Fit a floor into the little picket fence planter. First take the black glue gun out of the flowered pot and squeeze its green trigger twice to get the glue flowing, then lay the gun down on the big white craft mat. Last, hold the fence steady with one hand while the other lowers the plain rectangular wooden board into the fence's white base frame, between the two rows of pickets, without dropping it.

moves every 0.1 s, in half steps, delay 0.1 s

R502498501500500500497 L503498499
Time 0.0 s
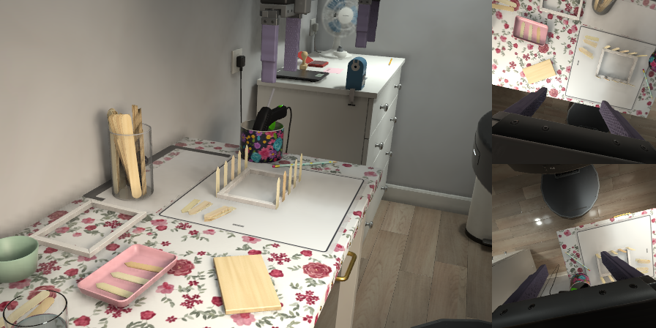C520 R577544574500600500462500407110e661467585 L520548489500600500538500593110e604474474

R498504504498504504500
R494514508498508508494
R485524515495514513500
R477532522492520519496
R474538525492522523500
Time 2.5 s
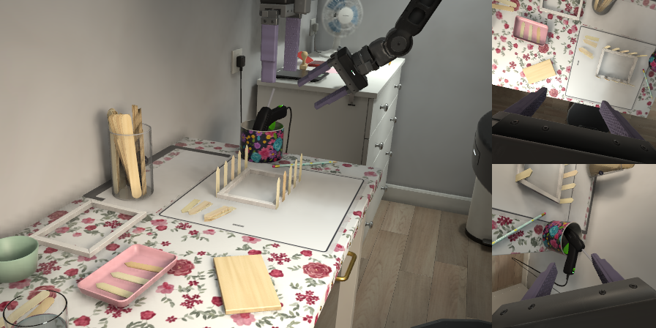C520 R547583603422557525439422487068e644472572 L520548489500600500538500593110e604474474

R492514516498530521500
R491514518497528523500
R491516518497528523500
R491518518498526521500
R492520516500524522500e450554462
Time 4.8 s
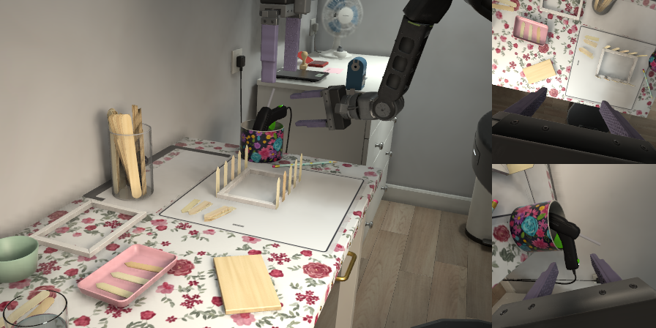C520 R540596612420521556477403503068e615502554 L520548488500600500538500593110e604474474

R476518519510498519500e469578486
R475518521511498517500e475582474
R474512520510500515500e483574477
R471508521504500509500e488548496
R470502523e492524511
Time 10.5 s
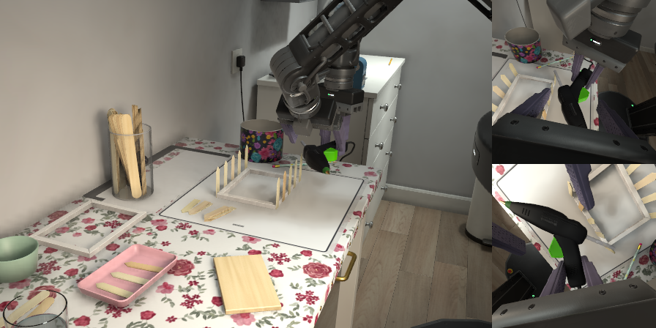C520 R557602542500600500429500570032e621492577 L546591526530570565591500458097e587488464

hold
hold
L505496503
hold
L504496502
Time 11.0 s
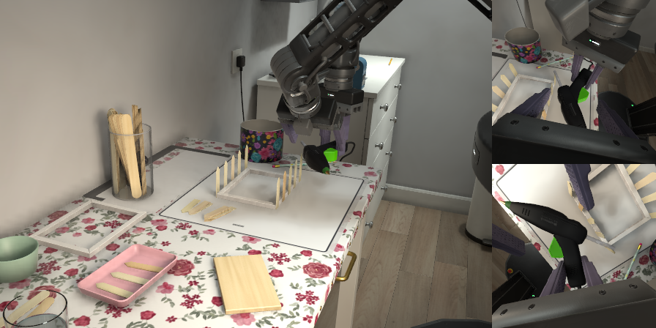C520 R557602542500600500429500570032e621492577 L546591526530570565591500458097e588488464

hold
hold
hold
L507512513497500501500
L514526525497498501495
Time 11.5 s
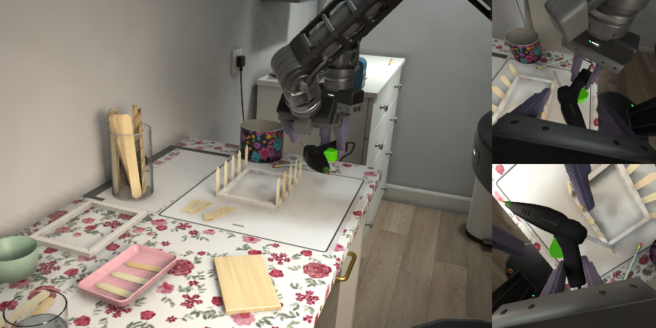C520 R557602542500600500429500570032e621492577 L546591527529571565591500459097e588488464

L516534533497498501500
L514536534497496501500
L510528528499498502500
L505518521
hold
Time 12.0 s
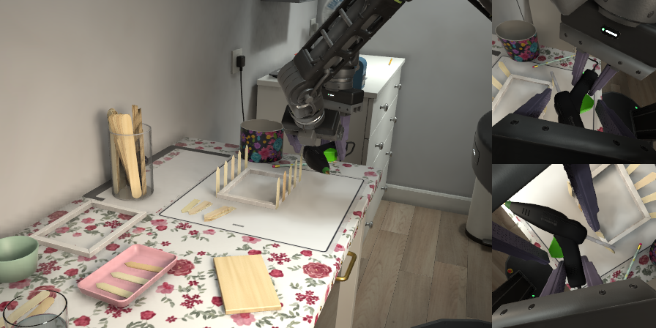C520 R557602542500600500429500570032e621492577 L549600535528572564592500460092e585490467

L503500504
L502498501499498502463
hold
L502498501500500500500
hold
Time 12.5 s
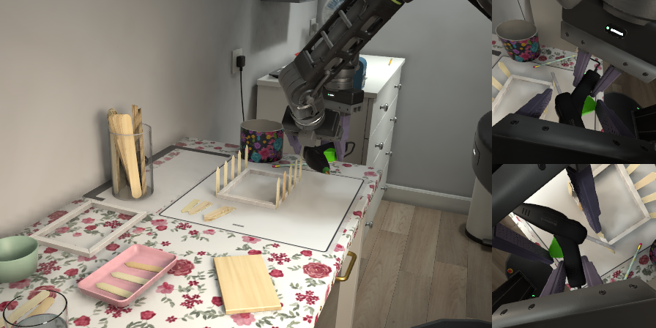C520 R557602542500600500429500570032e621492577 L549601536527572564592500461085e584491468

hold
hold
hold
hold
L505498498500502500522
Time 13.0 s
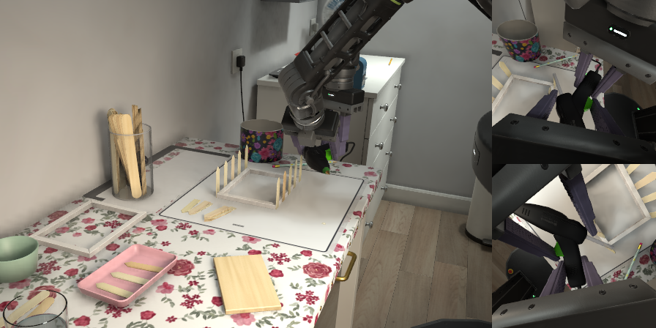C520 R557602541500600500429500571032e621491577 L548601536527572564592500461068e584491468

hold
hold
hold
hold
hold
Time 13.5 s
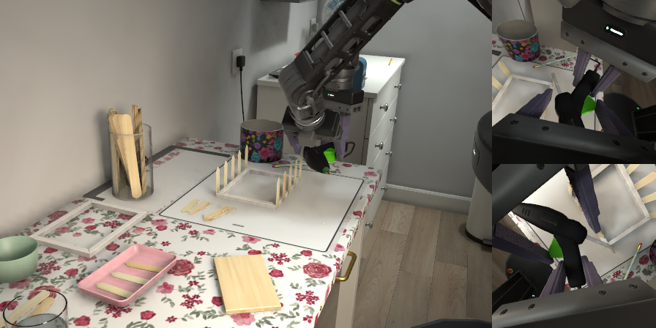C520 R557602542500600500429500570032e621492577 L549601536527572564592500461090e584491468

L504498502500502500465
hold
hold
hold
hold
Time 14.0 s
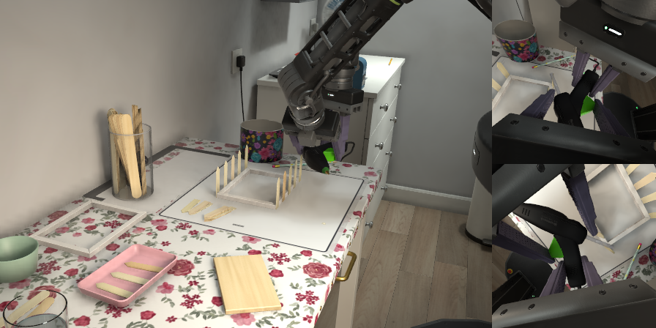C520 R557602542500600500429500571032e621492577 L549601536528572564592500460075e584491468

hold
hold
hold
R501498503
L505498498500502500524
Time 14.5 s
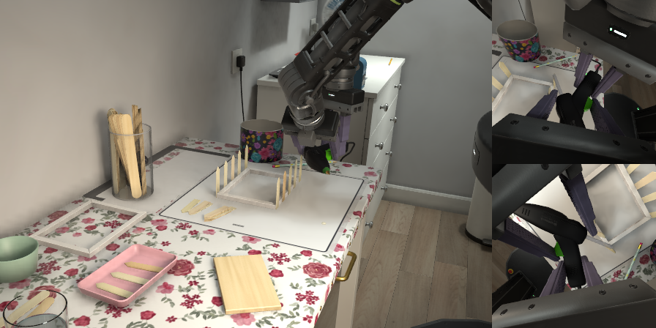C520 R557602541500600500429500571032e621491577 L549601536527572564592500461068e584491468

hold
hold
hold
hold
hold
L502500501
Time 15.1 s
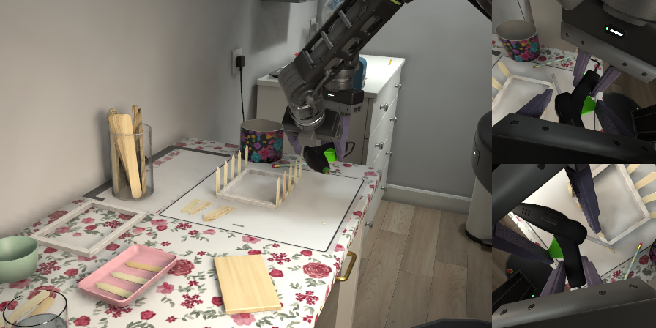C520 R557602542500600500429500570032e621492577 L549601536527572564592500461092e584491468

hold
L500492496500500500509
L494476481
L486460463499500502518
L477448445497498501500
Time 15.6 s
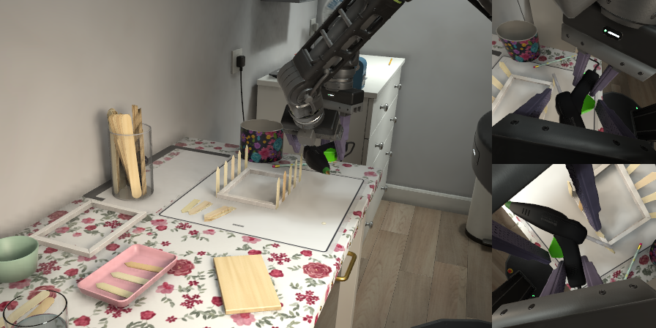C520 R557602542500600500429500570032e621492577 L548599534528572564592500460092e585490467

L470454428491494500500
L462476412483488502500e517484493
R504504502499504502500 L457498405478484502500
R507520499499512502500e492512507 L455510402474482502500
R508538497499518502500e485520508 L454516399471480503500
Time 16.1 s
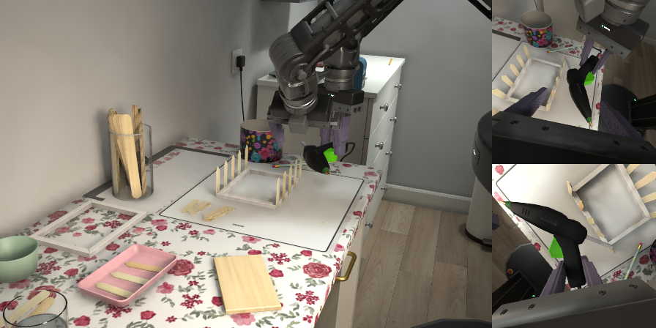C520 R557603542500600500430500571032e621492577 L538591513521579558595497469110e591485463

R509558496499524502500 L454518399470480505500
R510570494498522504500 L455518400469480504500
R509566496499514502500 L455516400470480502500
R506552501 L454516399471480503500
R502536501 L454516399470480505500
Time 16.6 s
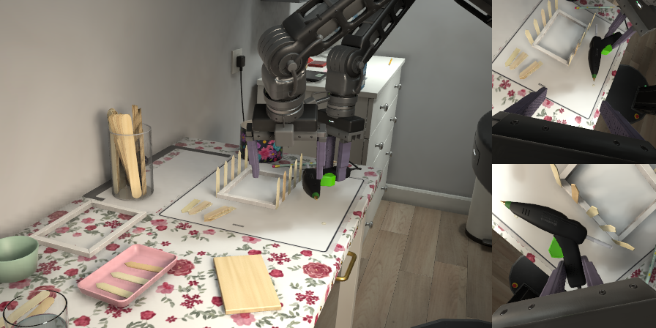C520 R559619541499600500444500583032e616498576 L525595484510592537599494489110e590486462

R502526501 L455516400470480505500
R502518501 L455514400470480505500
R502512501 L458518399471480503500e472532515
R502504501 L460526404473482504500
R502502501499500502518 L466536423476486503500
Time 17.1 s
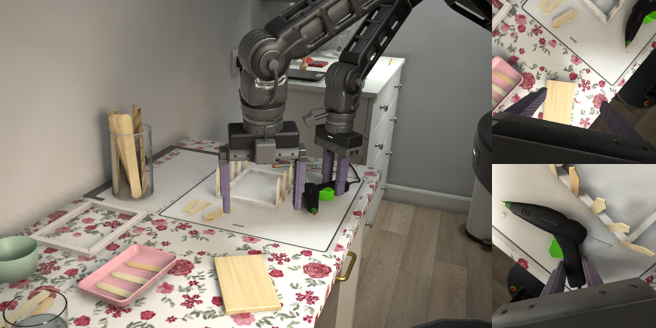C520 R559627541499600500444500583032e614503575 L513600456503599512599496510110e584492464

L479550453485490503500
L492554480492496503500
R502498501501502498500 L498542495
L503526499
L504512502
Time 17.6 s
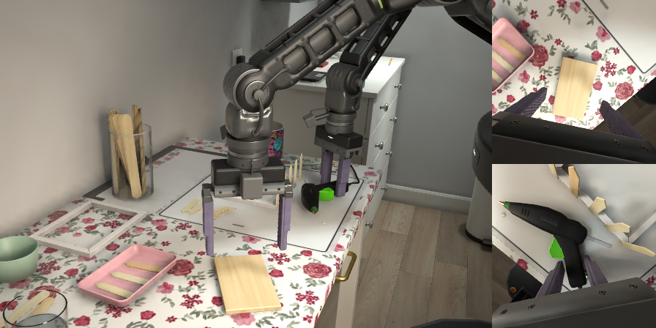C520 R559627541499600499444500583046e614503575 L507613444501600500598499517110e577502465

hold
hold
hold
hold
hold
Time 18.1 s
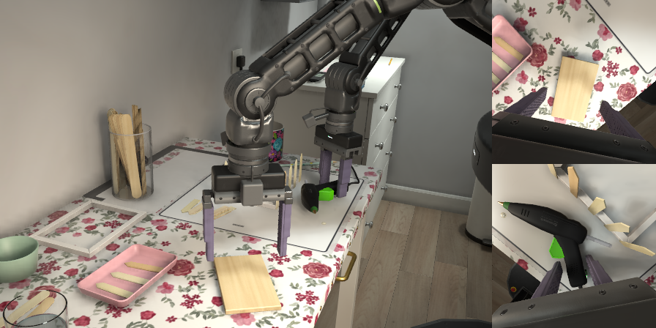C520 R559627541499600499444500583050e614503575 L507614444501600500599499517110e577503465

hold
hold
R504478502 L502506501
R501454503499498502500 L502516501500498500500
R496432507496494503500 L502522501
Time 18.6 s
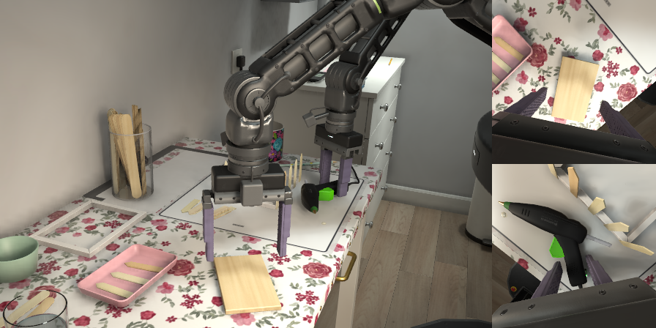C520 R559625541499600499444500583050e614502575 L507615444501600500599499517110e577503465

R493424514493490505489e532460530 L502526501501498503500
R485440524487484511500 L502524501
R482464531482480513500e525494569 L502520501
R479484536479476514500e518514582 L502518501
R477494535480476517500e517522579 L502518501
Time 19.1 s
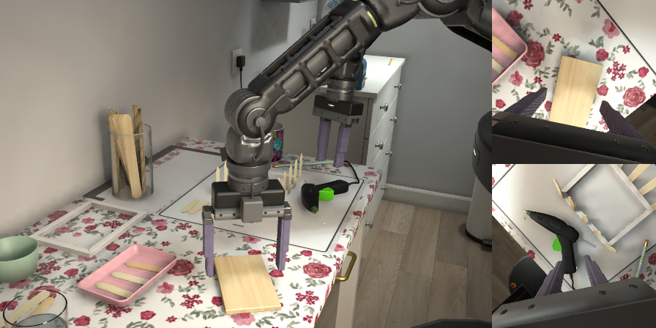C520 R556609545492599490435503576039e622494587 L507622444500600500598500519110e575507464

R478498534480476517500e516528574 L502516501
R478500534480476517500 L503516499
R478500534478476516500e515550578 L502512501
R478500534478476516500e518564582 L502508501
R480500534480476517500e519566571 L502502501
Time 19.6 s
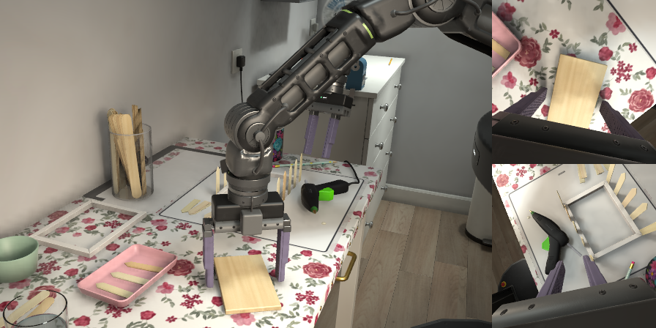C520 R549609555482593468418504557039e627502608 L507627444500600500598500519110e573510464

R481500533483478516500e519564559 L502500501500500500465
R486500527484482514500e517562550
R489500521485486510500e514564541
R492498516489488508500
R496498512493492505500
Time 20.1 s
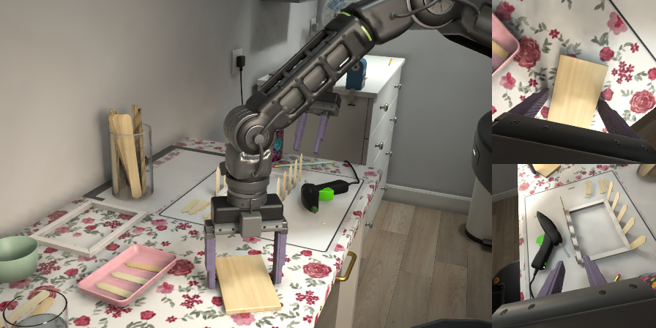C520 R544609563479584450409501540039e632519623 L507628444500600500598500519098e573511464

R500498504
hold
hold
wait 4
R501500498
hold
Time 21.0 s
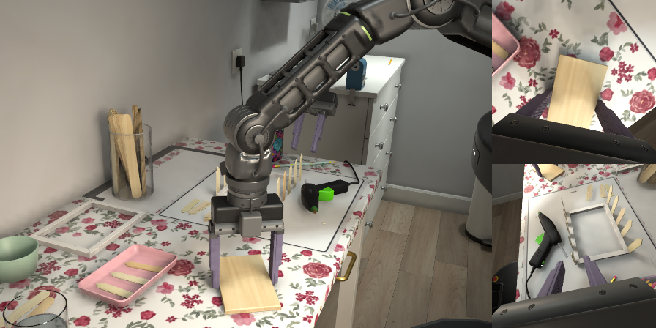C520 R543609564479582447407500537039e633523625 L507628444500600500598500519089e573510464

hold
hold
R500516491500500500496 L503476504
R496532482500500500485 L504452509
R493536478 L504430522
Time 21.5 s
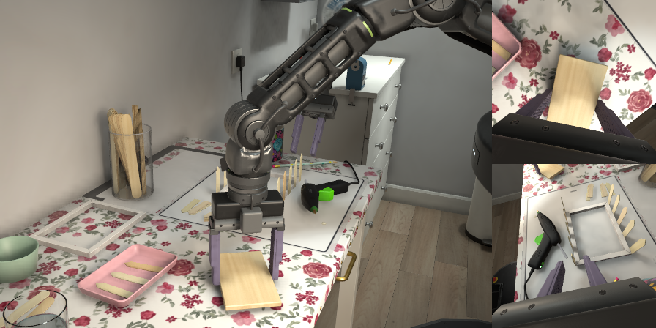C520 R542612562479582446407500537039e632524625 L507625444500600500598500519089e574509464

R493534478502500501500 L506418537500504500500
R494528481 L506422557500510500500
R496522486 L509436577500512500500e522460539
R499512493 L513456592498516499500
R502502496500500500476 L512472601498520499500
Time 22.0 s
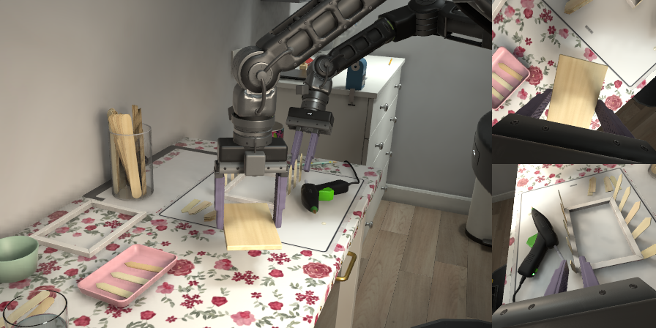C520 R540620557479582447407500537024e627529622 L508606459499600500599501511089e580496470

L511482603501522498500
R502498501 L511486603500522500500
L511488603500522500500
L510486605500522500500
L511486603500522500500
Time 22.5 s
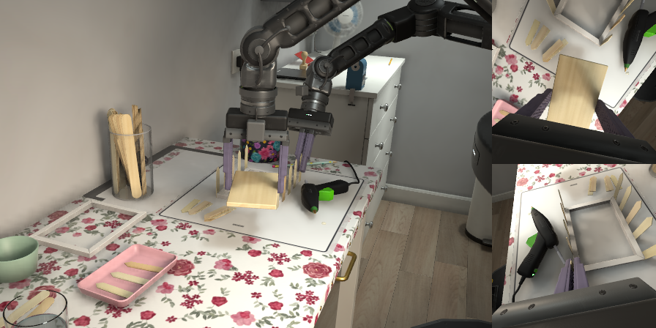C520 R540620557479582447407500537001e627529621 L511602488500600500600500490089e584491481

R503500499 L513486604502522501500
L511486603502522501500e504506548
L511486603500522500500
L511490603500518500500
L511494603500514500500
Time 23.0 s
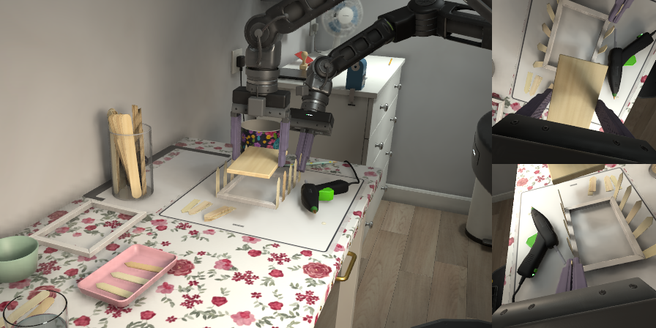C520 R540620557479582447407500537001e627529621 L514599517500600500595500470089e586492493

L511500603500510500500
R503502499 L511508599502506501500
L511522587502504501500
L508536567
L505552539
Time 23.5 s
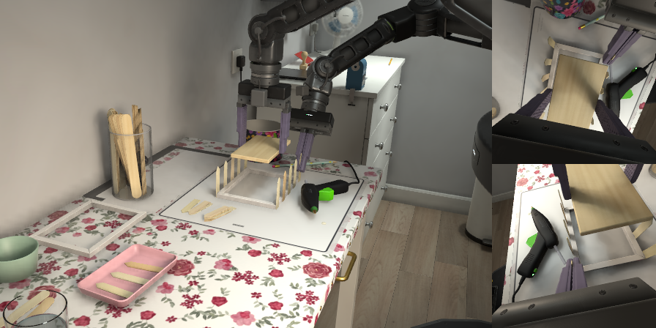C520 R540620557479582447407500537001e627529621 L516602543500600500593500463089e585499506

L502564513
L502566501
L501560498
L501546498
L501530498
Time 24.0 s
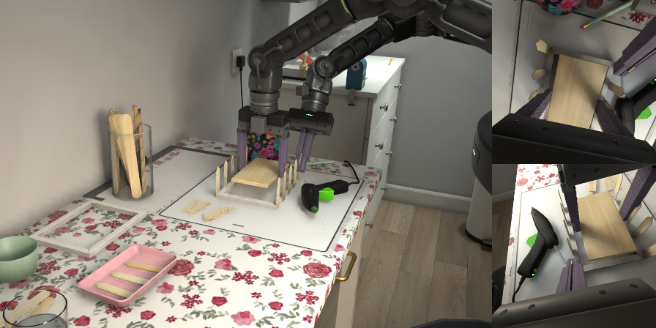C520 R540620557479582447407500537001e627529621 L516619546500600500593500463089e582509510

L501512498
hold
hold
L501498498
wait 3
L502498496
hold
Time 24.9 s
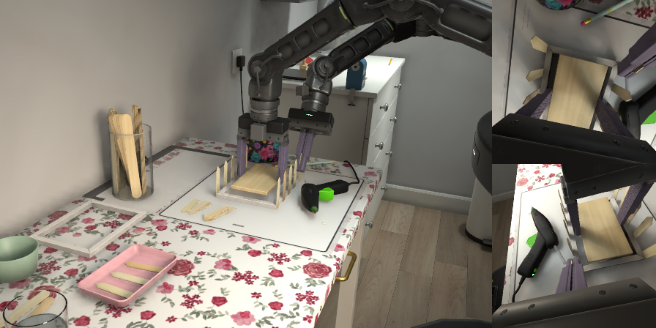C520 R540620557479582447407500537001e627529621 L516622546500600500593500463089e581512511

hold
hold
L500502500
L500506500
L501508498
L501508498
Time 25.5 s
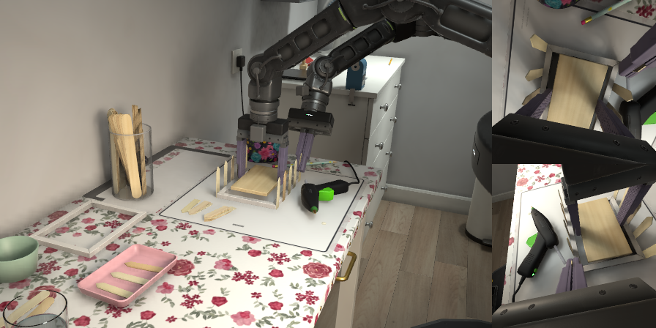C520 R540620557479582447407500537001e627529621 L516623546500600500593500463089e581512511

L501508498
L500510500
L502510501
L503510499
L503508499
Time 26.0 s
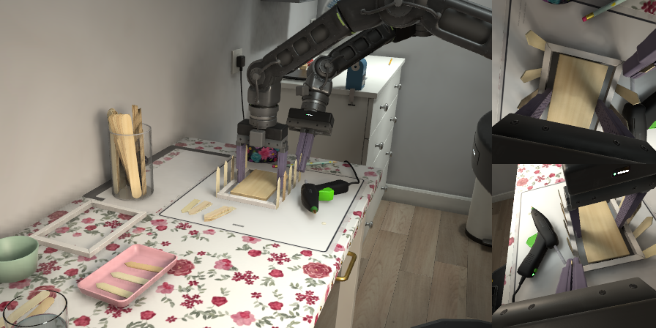C520 R540620557479582447407500537001e627529621 L516626546500600500593500463089e580514511

L501508498
L501506498
R501498498 L501498498
hold
hold
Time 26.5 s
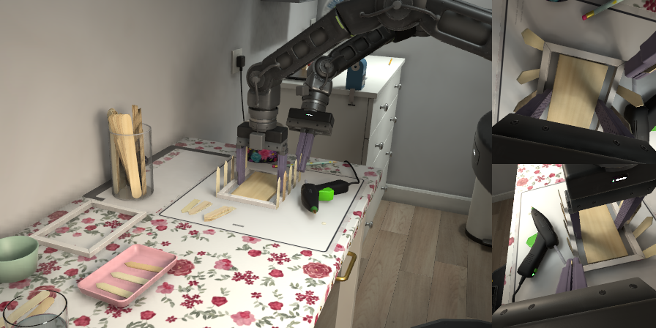C520 R540620557479582447407500537001e627529621 L516628546500600500593500463089e579515511

hold
hold
hold
L501498498500500500510
L501498498500500500506
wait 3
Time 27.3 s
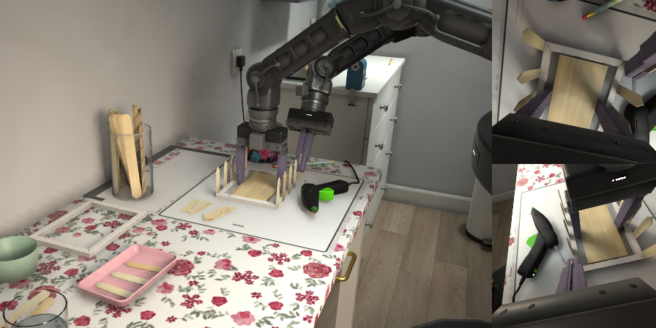C520 R540620557479582447407500537001e627529621 L516628546500600500593500463089e579515511

hold
R502498501500500500532
L503484499
L503466499
L500446500501500503500
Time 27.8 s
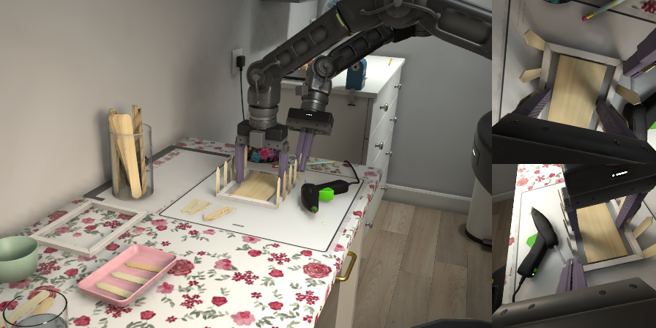C520 R540620557479582447407500537001e627529621 L516625546500600500593500463095e580514511

L500430500502500505500
L500416500503500506500
R503496499500500500519 L501406498503500506515
R505484507 L513410493503500506500
R510468519502500501539 L525420486504500509500
